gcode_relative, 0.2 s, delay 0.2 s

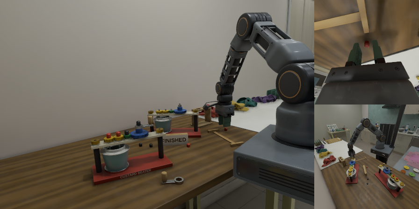R 443 -264 42, 0 0 -100, 87 -49 0, 31. Base. Camera -54 691 365, 71 -68 -19, -70 -71 -6

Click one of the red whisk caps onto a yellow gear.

G91 G1 X0.1 Y-0.6 Z-13.2
